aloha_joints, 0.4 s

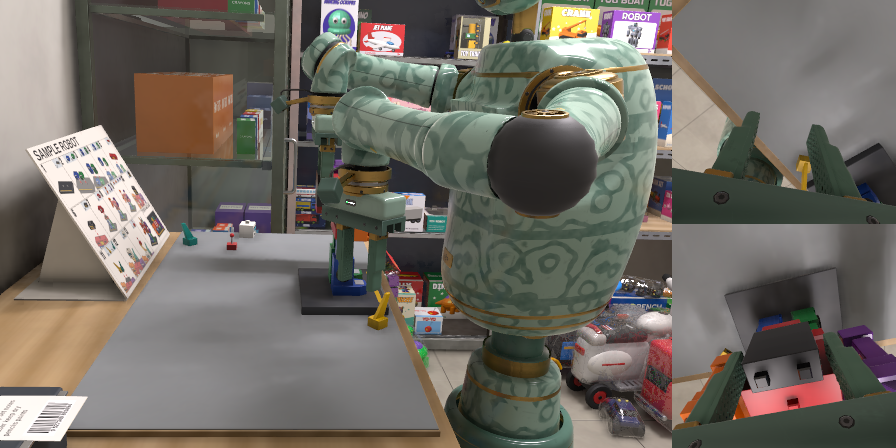R joints 105 18 -89 110 -117 110 55, 379 -21 219, 0 0 -100, 2 -100 0, 68. L joints 84 64 -82 135 -132 113 74, 341 250 142, 0 0 -100, 65 -76 -1, 44. Torso joints 353. Base. Camera 436 1020 416, -7 -97 -25, -100 6 5
[1.468, 1.121, -1.424, 2.359, -2.309, 1.966, 1.295, 0.40, 1.834, 0.312, -1.555, 1.920, -2.034, 1.924, 0.963, 0.62, 0.353, 0.000, 0.000, 0.000]

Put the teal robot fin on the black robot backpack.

[1.468, 1.121, -1.424, 2.360, -2.309, 1.967, 1.295, 0.40, 1.873, 0.310, -1.536, 1.903, -2.003, 1.952, 0.938, 0.62, 0.353, 0.000, 0.000, 0.000]
